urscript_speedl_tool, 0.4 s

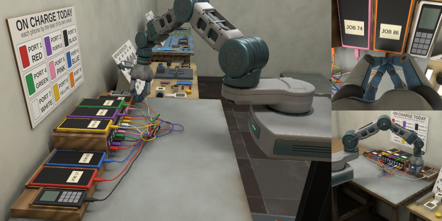R -122 478 1156, -15 99 -8, 67 16 72, 0, tips 0 -12 158, 15 0 157, 0 5 155, -11 0 155. Base. Camera 530, 0 42 91, 100 0 0

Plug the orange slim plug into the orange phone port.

speedl(in_tool([0.002, -0.001, 0.006, 0.10, 0.13, -0.02]), a=5)
rq_move(255)
set_thumb([0.000, 0.000, 0.000])
set_index([0.000, 0.000, 0.000])
set_middle([0.000, 0.000, 0.000])
set_ring([0.000, 0.000, 0.000])
set_base([0.000, 0.000, 0.000])
